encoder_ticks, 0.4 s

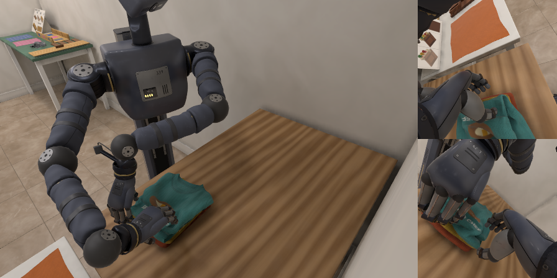R joints 68 28 -66 47 120 -102 -104, 555 -176 883, -17 26 -95, -51 80 31, 52, tips 15 13 124, 21 80 125, 4 80 125, -12 81 122, -27 83 109. L joints 77 -16 -89 70 67 -74 33, 432 -231 882, -19 25 -95, -57 76 31, 48, tips 15 -15 124, 21 -79 125, 4 -79 125, -13 -79 121, -27 -81 110. Torso joints 673. Base. Camera 1016 -222 1509, -73 35 -59, 47 88 -5
2819,2369,1297,2578,3414,891,866,52,15,13,124,21,80,125,4,80,125,-12,81,122,-27,83,109,2927,1871,1036,2840,2809,1208,2428,48,15,-15,124,21,-79,125,4,-79,125,-13,-79,121,-27,-81,110,673,0,0,2048

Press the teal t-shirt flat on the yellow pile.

2854,2401,1282,2644,3420,921,942,54,15,13,124,21,81,125,4,81,125,-12,82,122,-27,83,109,2966,1904,1050,2913,2816,1209,2459,51,15,-14,124,21,-80,125,4,-79,125,-13,-80,121,-27,-83,110,672,0,0,2048
